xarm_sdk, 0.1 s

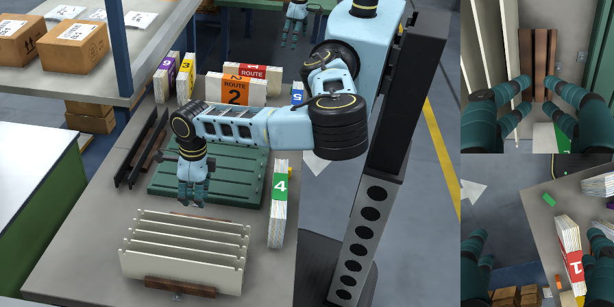R 312 -344 182, 0 0 -100, 0 100 0, 112, tips 19 -66 131, 19 66 131, -19 66 131, -19 -66 131. L 279 467 105, 0 -1 -100, 26 -97 1, 14, tips 18 15 131, 19 -15 131, -19 -14 131, -19 14 131. Base. Camera -83 1088 811, 32 -71 -62, -91 -42 2
right.set_servo_cartesian([311.8, -343.6, 182.0, -180.0, -0.1, -180.0])
right.set_gripper_position(850)
right.move_thumb(18.6, -65.9, 131.1)
right.move_index(18.6, 65.7, 131.2)
right.move_middle(-18.6, 65.7, 131.2)
right.move_ring(-18.6, -65.7, 131.2)
left.set_servo_cartesian([279.0, 466.6, 105.5, 179.6, 0.3, 15.0])
left.set_gripper_position(103)
left.move_thumb(18.4, 14.8, 130.7)
left.move_index(18.6, -15.0, 131.4)
left.move_middle(-18.6, -14.4, 131.2)
left.move_ring(-18.6, 14.4, 131.0)
base.move(0.0, 0.0, 0.0)

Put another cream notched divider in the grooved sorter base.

right.set_servo_cartesian([311.8, -343.6, 182.1, -179.9, -0.1, -180.0])
left.set_servo_cartesian([266.3, 503.2, 106.0, 179.8, -0.1, 15.0])
left.set_gripper_position(101)
left.move_thumb(18.3, 15.4, 130.8)
left.move_index(18.6, -15.4, 131.1)
left.move_middle(-18.6, -14.5, 131.2)
left.move_ring(-18.6, 15.0, 131.1)
base.move(-0.1, -0.1, 0.0)
